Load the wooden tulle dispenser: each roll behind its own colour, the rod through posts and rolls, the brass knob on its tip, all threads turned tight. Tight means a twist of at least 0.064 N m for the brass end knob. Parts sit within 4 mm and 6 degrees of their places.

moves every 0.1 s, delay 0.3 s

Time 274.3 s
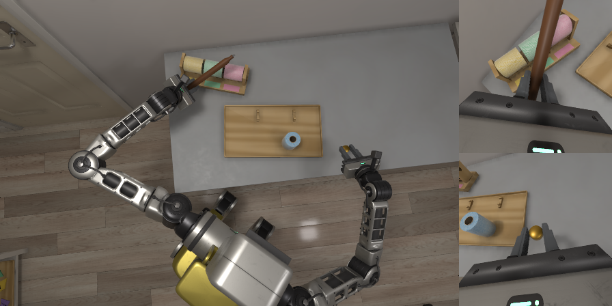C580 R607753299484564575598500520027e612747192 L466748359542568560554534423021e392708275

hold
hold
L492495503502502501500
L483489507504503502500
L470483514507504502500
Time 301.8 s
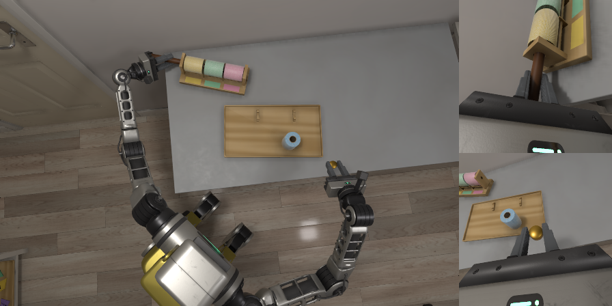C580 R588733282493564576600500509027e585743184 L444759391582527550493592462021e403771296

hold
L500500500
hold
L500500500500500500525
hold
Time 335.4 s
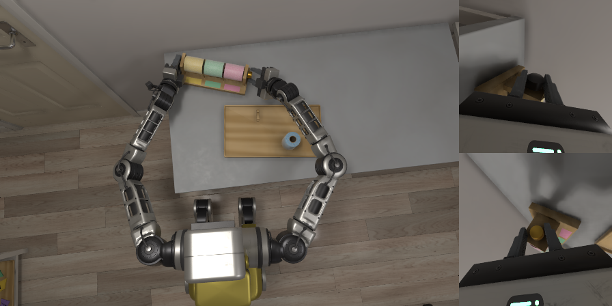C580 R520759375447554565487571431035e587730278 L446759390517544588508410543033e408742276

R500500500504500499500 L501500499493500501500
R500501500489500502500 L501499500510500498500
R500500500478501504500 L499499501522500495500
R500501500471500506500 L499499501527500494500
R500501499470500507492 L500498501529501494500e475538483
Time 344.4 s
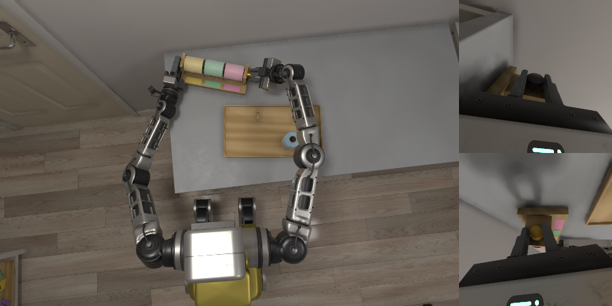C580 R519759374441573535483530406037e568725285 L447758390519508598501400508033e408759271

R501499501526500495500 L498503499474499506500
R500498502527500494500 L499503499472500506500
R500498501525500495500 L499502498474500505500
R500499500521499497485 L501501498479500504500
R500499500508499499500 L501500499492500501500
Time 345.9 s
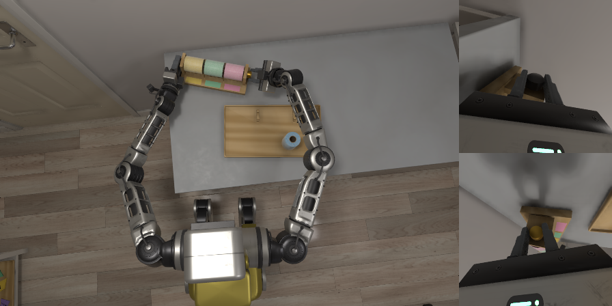C580 R519759374441573535482530406037e569725285 L447758390519513597502401513033e406756271

R501500501526501495500 L498502500476499505500
R501499501528500494500 L497503499473499506500
R501499501529500494500 L499503499473500506500
R500499501526500495500 L500502498476500505500
R499498500521499497486 L501501498480500504500
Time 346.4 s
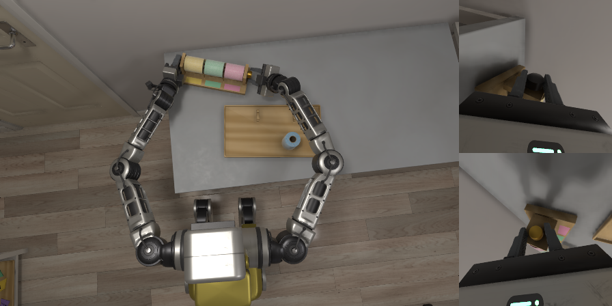C580 R520759375447561559485562423035e584726279 L446759390517544588508410544033e407738276

R499498500507499499500 L501500499493500501500
R500500500492500502500 L501499501508500498500
R498500500481500503500 L500499502518500496500
R499501499474500505492 L500498501524500495500
R499501499472500506500 L501498500526500495500
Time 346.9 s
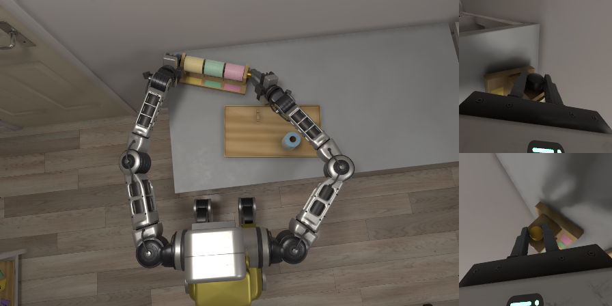C580 R520759375449548571488578439027e588726276 L446759390515563576512422562033e415732280

R499501499473500506500 L502498500526501495500e486539487
R499500499476500505500 L503497500523502495500
R498500499479500505510 L502497500520502496500e506545489
R498500499491501502508 L502498500509501499500
R499500500507501499500 L501501499495500501500
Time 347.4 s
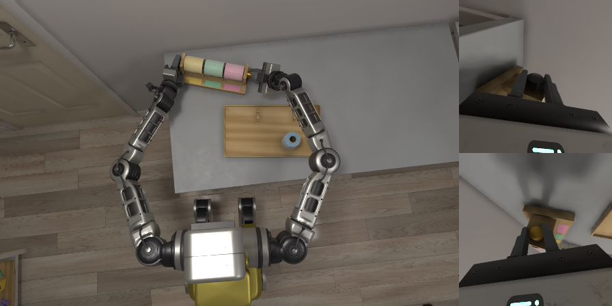C580 R520759374442572538483534408027e573725284 L446758390518518597503402517033e405749273

R503500502518501496500 L500501500484500504500
R502500502524500495500 L499502500478500505500e500458511
R500499501526500495500 L497502499475499505500
R501499501527500495500 L499503499474499506500
R500499501526500495500 L500502499475500505500
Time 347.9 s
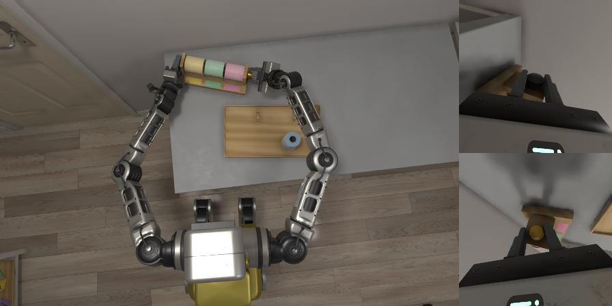C580 R519759375445566551484551415035e579725281 L447759390518533593506405532033e405744275

R500498501523500496500 L501502498479500504500
R499498500513499498486 L501501499489500502500
R499500500497499501500 L501499500503500499500
R500501500483500503500 L499499501515500497500
R499501499476500504500 L499499501523500496500
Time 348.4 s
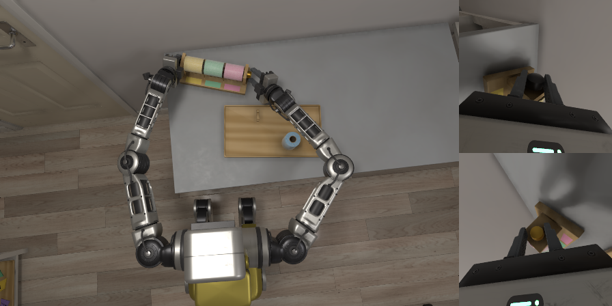C580 R520759375449544574489582443034e589725276 L447760390514567573513426566033e418731281

R500501499473500505500 L499498501526500495500
R500501499472500506492 L501498501526501495500
R500501499474501506500 L502497500524502495500e494545487
R500501499478501504500 L501497500521502496500
R499500499487500502510 L501498500514501498500
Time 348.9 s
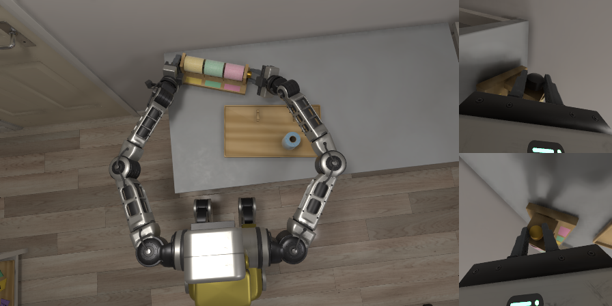C580 R519759375444567549484549414027e578725282 L447759391517532593506405532033e405743275

R500500501502500500508 L501499499499500500500
R501500502516501497500 L501501499486500503500
R502500502523501495500 L499502500479500505500
R500499501526500495500 L498503499475500505500
R500499501528500494500 L498503499474499506500
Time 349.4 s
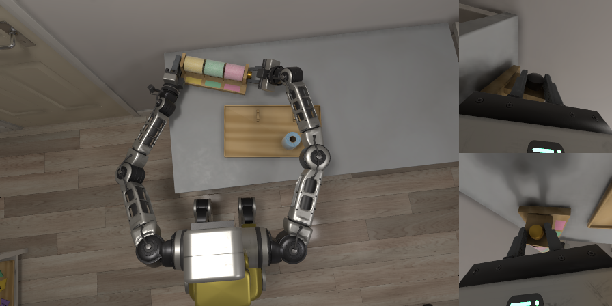C580 R519759375443570542483540410035e574724283 L447758390518522596504402522033e405749273

R501498501527500495500 L500502499474500506500
R500498501524500496500 L500502498478500504500
R499499500516500497486 L501501498486500502500
R499499499500499500500e501505500 L501499500500500500500
R500501500485500503500 L500498501514500497500
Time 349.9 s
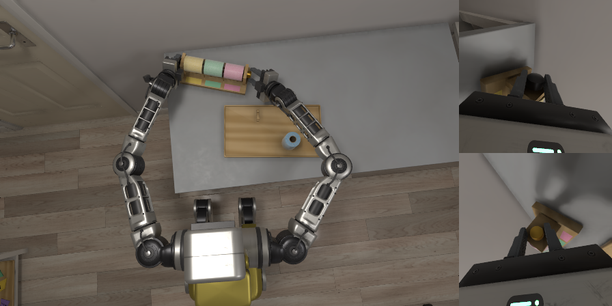C580 R520759375449547572488579440035e588724277 L446760390514564576512423563033e416731280

R499501500477500505500 L499499501522500495500
R499501499473500505500 L499499501525500495500
R500501498473500505493 L501498501525501495500
R500501499475500505500 L502497500524502495500
R500500499478500505500 L502497499522502496500e500548488
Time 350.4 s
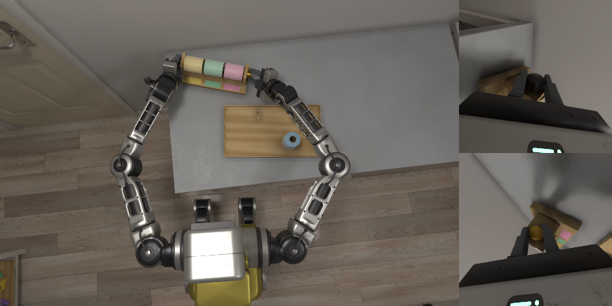C580 R519759375446562557485560421027e583725280 L446759390516543589508410542033e407737276

R499500499483500504510 L502497499517501497500
R499500500497501501508 L501499500503501500500
R501500501512501497500 L501500500490500503500
R503500501521501496500 L499501500481499504500
R500499501524500496500 L498503500477499505500e505461511
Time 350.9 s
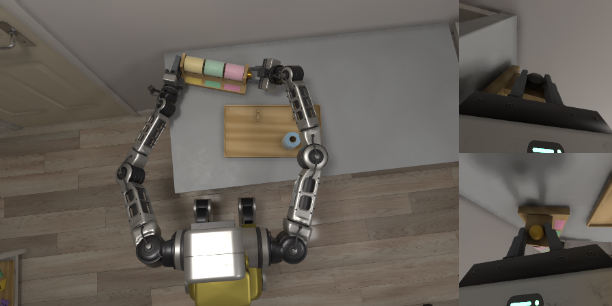C580 R519759374442572537482534407035e568724285 L447758390519516597503401516033e406754272

R501499502526500495500 L497502499476500505500
R501499502527500494500 L499503498474500505500
R500498501525500495500 L501502499476500505500
R500498500521500496486 L501502499481500504500
R499499500508500499500 L501501499493500501500
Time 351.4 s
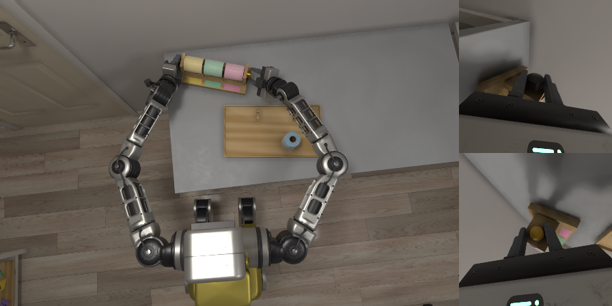C580 R520759375448555565487570430035e586725278 L446759390516554583510416553033e410734278

R499500500492499502500e498506501 L500499500508500499500
R499500500480500504500 L500499501518499497500
R499501499474500505493 L500498501524500495500
R499501499473500506500 L501498501526501495500
R499501499474500506500 L502498500525502495500
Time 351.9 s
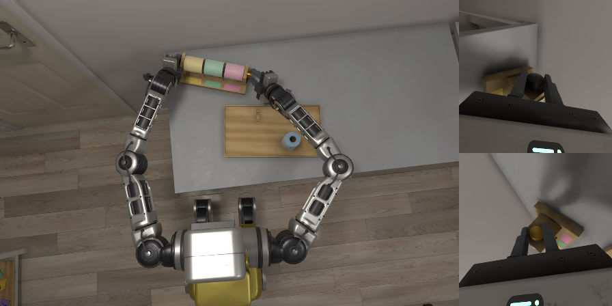C580 R520759375448554567487572432027e586725278 L446759390515556581510417555033e411733278

R499500499476500505500 L503497500522502496500e497545489
R499500499479500504500 L502497500520501496500
R498500499486500503500 L501498500515501497500
R498500499494500502500
hold
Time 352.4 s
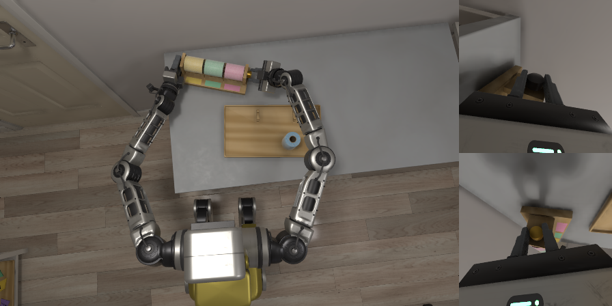C580 R520759374442573535483531407027e569724285 L447758391518515597503401515033e406754272

hold
R500499501508500498510 L502500499493500502500
R500499502516500496508 L502501499484500503500
R500499501520500496500 L501502500479500504500
R501500501523501496500 L498502500477500505500e506460513
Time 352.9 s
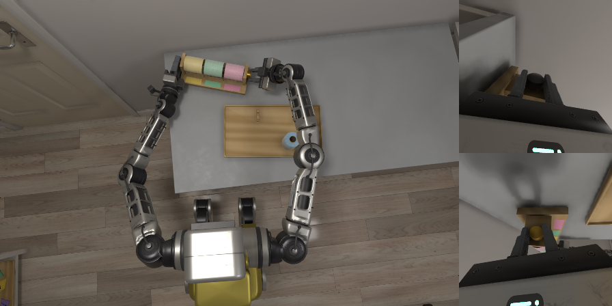C580 R519759374441573534482530406028e568724285 L446758390519513597502401513033e406755271

R501500501525500495500 L497502499474499506500
R501499501526500495500 L499503499472499506500
R501499501524500496500 L500501499475500505500
R500499501519500497486 L501501498480500504500
R499499500507500499500 L501500499492500501500
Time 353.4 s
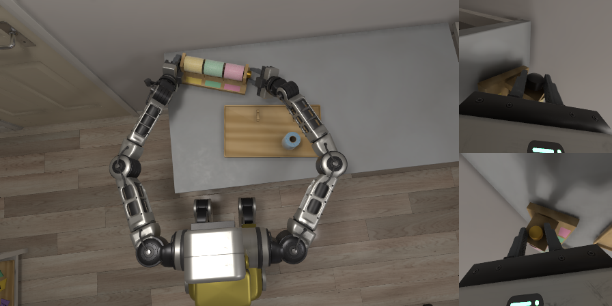C580 R519759375447556564486569429035e586725278 L446759390515556581511417555033e411734278

R499499500493500501500 L501499500507500498500
R498500500482500503500 L500499501518500496500
R498501499475499505492 L500499501524500495500
R499501498473500506500 L501498501525501495500
R499500498474500506500 L501498500525501495500
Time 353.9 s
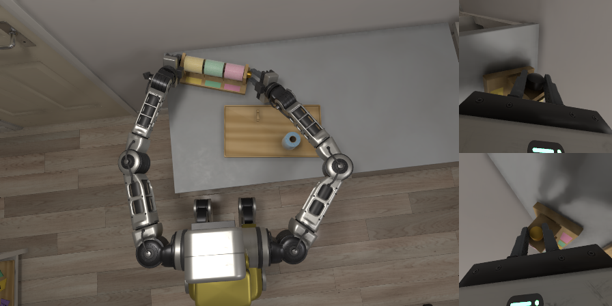C580 R520759375448555566487571431027e586724278 L446759390514559579511420558033e413732279

R499500499477500505500 L502497500523501496500
R499500500481500504510 L502497500519502496500
R499500500492500502508 L502498500509502499500
R499499500507500499500 L502500499495501501500
R502500502517501496500 L500501499484500504500
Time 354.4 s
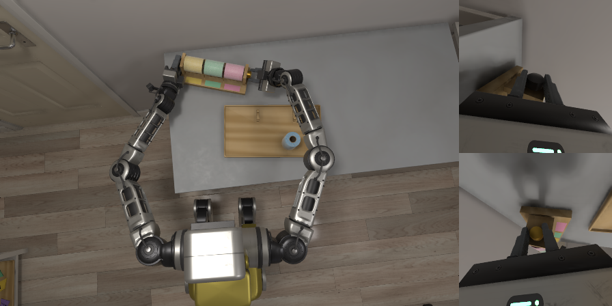C580 R520759374441573535483530406027e568724285 L446758390518519596503402519033e404749273

R501499502522501496500 L497501500478499505500e507462511
R501500501525500495500 L497503500476499505500
R502500501526500495500 L499503499475500505500
R500499501525500495500 L500502498476500505500
R499499501522500496500e512490491 L500501498479500504500
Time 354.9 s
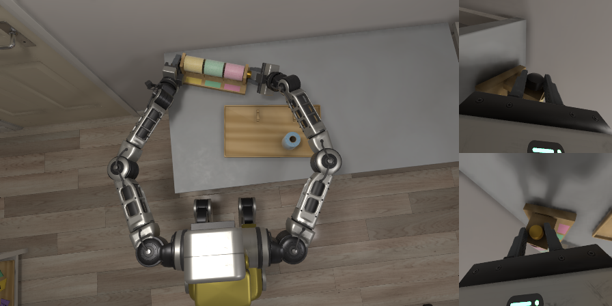C580 R519759375446563556485558420035e582724280 L446759390517546587509411545033e407735277

R499499500512500498486 L501501499489500502500
R500499499497500501500 L501499500504499500500
R500500500484500503500 L499499502515499497500
R499501500477500505500 L498499502522500496500
R499501499474500506500 L499498501525500495500
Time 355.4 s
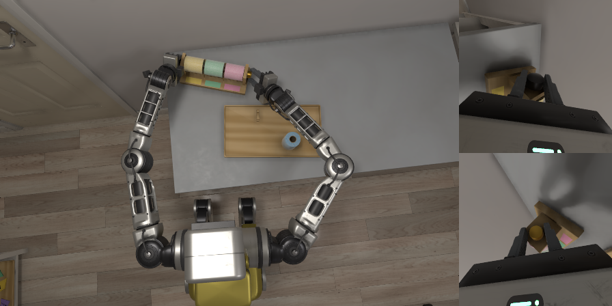C580 R520759375449548571488578438027e587722277 L447759390514567573513426566033e418729281

R500501499475500505492 L500498500524501495500
R500501499477500504500 L501498500522502496500
R500501499480500504500 L502498500520501496500
R500500499485500503510 L501498500515501497500
R500500500499500500508 L501499500502501500500
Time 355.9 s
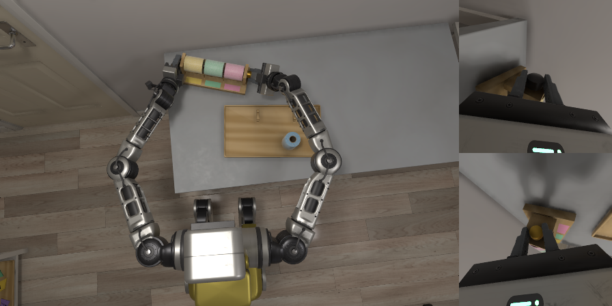C580 R519759375443570543483541410027e574723283 L447759390517530594505405529033e404741274

R500500501512501498500 L501501500489501503500
R502500501519501497500 L500501499482500504500
R501499501522500496500 L498502499479499505500e509465509
R501499501524500495500 L498502499477499505500
R501499501526500495500 L499503499475500505500
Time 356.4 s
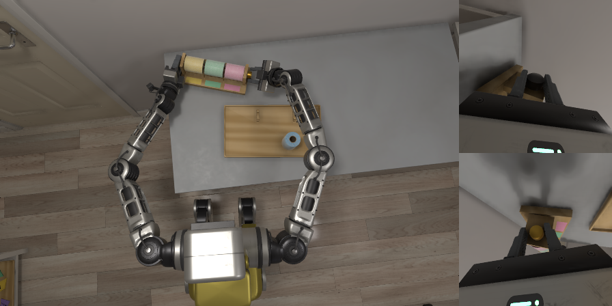C580 R519759375443569546483544412035e576723282 L447759390518532593506405532033e404739275

R500498501524500495500e516491490 L500501499477500505500
R499498501520500496486 L500501499481500504500
R499499500508500499500e501490498 L501500499493500501500
R500501500492500502500 L501499500508499499500
R499501500481500503500 L499499501518500496500
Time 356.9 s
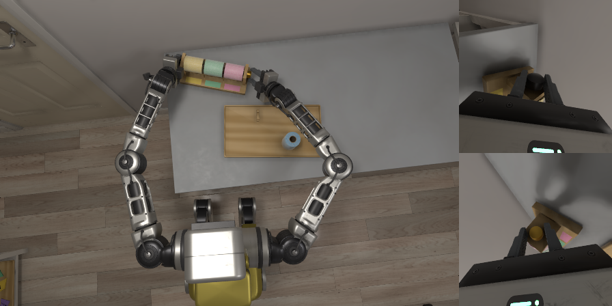C580 R519758375449547572489579440035e587720277 L446760390514569571513428568033e420727281

R499501499476500505500 L499499502523500495500
R499501499475500506492 L499498501524501495500
R500501499476500505500 L501498500523501495500
R500501499478500504500 L502498500521501496500e490541490
R500501499481500504500 L502498500519501497500
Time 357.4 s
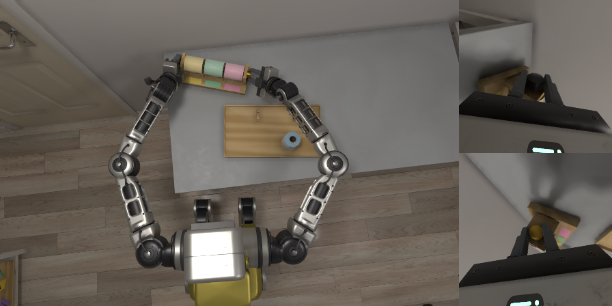C580 R519759375445564553484555418027e580722280 L446759390516543589508410542033e406733276

R499501499488500503510 L500498500513501498500
R499500500502500500508 L500499500499501501500
R500500502514501497500 L501501500487501503500
R502499502520501496500 L499502499481500504500e503460509
R500499501523500495500 L498502499478500505500e511469509
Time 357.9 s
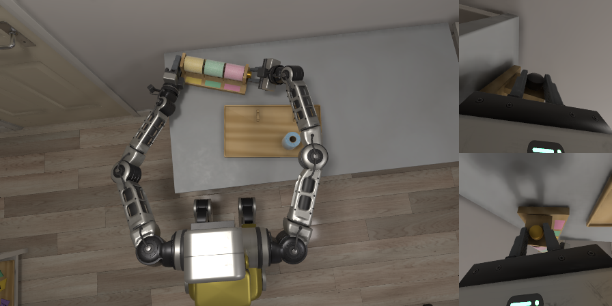C580 R519759374442572538483535408035e569723285 L447758390518523596504403523033e404746273

R500499501525500495500 L498502499476500505500
R501499501526500495500 L500502499475500505500
R500499501523500496500 L500501499478500505500
R499498500518500497485 L500501498483500504500
R499498500504500499500 L500501499496499501500
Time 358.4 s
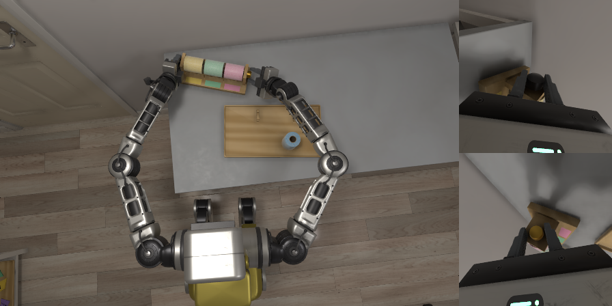C580 R519759375448552567487573433035e585721278 L446759390515562577512422561033e413730279

R500500500490500502500 L500499501510499498500
R499501499480500504500 L499499502520500496500
R499501499475500505493 L500498501524500495500
R499501499475500505500 L500499500524501495500
R500501499477500505500 L502498500523502496500
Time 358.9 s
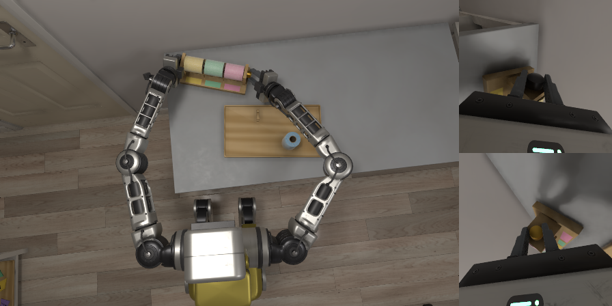C580 R519759375447556564486569429027e585720278 L446759390514558580511418557033e412730279

R500501499479500505500 L502498500521502496500
R499501499481500504500 L502498500519501497500e499544491
R499500499490500502510
R499500500505500499508 L501500500496501501500
R499500501516500497500 L501501500485501504500
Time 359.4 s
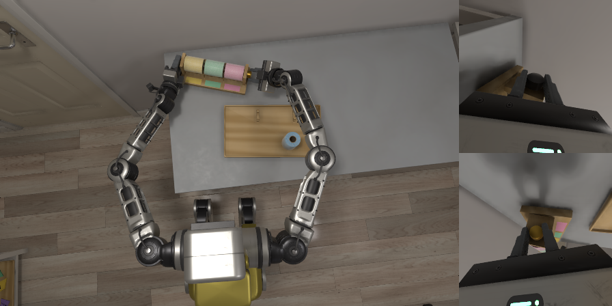C580 R519759374441573535483531407027e569722285 L447758390518520596503402519033e404747273

R502500502521501496500e534494487 L498501499480500505500e505459510
R501499501523501496500 L497502499478499505500e513470510
R501499501525500495500 L498503499476499505500
R500499501525500495500 L500502499475500505500
R500499501522500496500 L500501499478500505500
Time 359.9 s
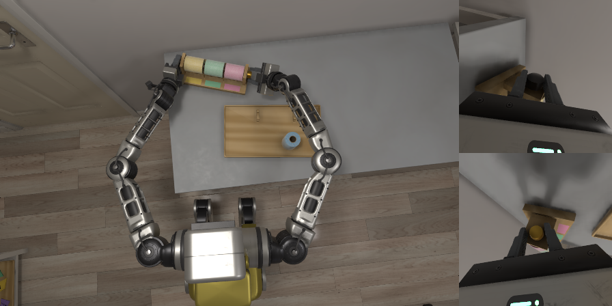C580 R519759375445564554484556419035e581720280 L446759390517543588508410543033e406734276

R500498501516500497486 L500501499485500503500
R500499500502500500500 L500500500499499500500
R499500500487500502500 L500499501513499498500
R499501499478500504500 L500499501521499496500
R499501498475499506500 L500499501524500495500
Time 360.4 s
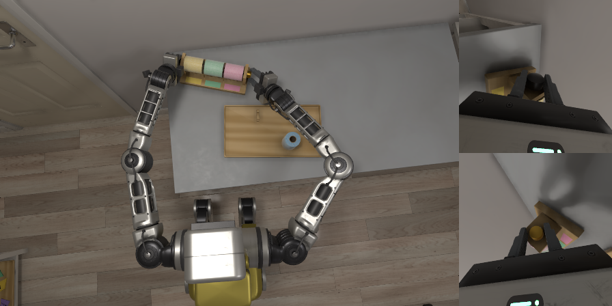C580 R519759375448549570488577437027e586717277 L446759390513566574512425565033e420728281

R499501499476500506492 L500498500524501495500
R499501499477500505500 L502498500522502496500
R499501499479500504500 L502498500520502496500e493540491
R499501500482500504500 L502497500518501497500
R498500499488500502500 L501498500513501498500
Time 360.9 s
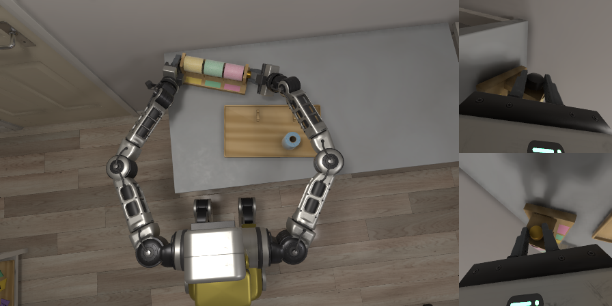C580 R519759374443569545483544412027e576721282 L446759390517532593506405532033e404738275

R498500499495501501500 L501499500
R499500500
R499500500500500500500
hold
R499500500500500500510
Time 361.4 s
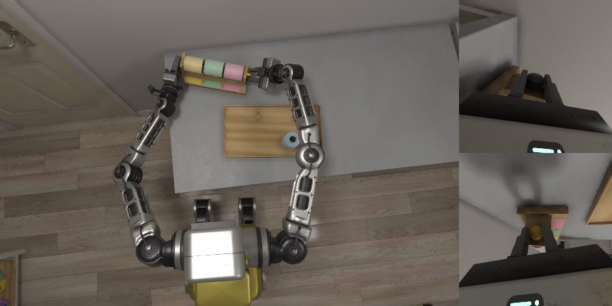C580 R519759374440574531482526405027e565722286 L446758390518514597502401514033e405751272

R499500501506500498508 L501500500496500501500
R501500502513500497500 L501501500489500502500
R502499502519500496500 L499501499484500504500
R501500501524500495500 L498501499481500504500e504465508
R501499501526500495500 L498502499478500504500
